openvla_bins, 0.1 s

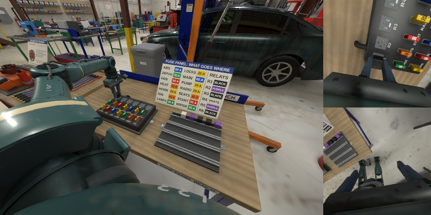R 395 6 62, 0 77 64, 73 44 -52, 110. L -296 -89 736, -1 77 64, -41 58 -70, 27. Base. Head 43 40. Camera 484, 0 -77 -64

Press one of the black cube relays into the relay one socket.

128 128 128 128 128 128 255 128 129 129 128 128 128 0 128 128 128 128 128
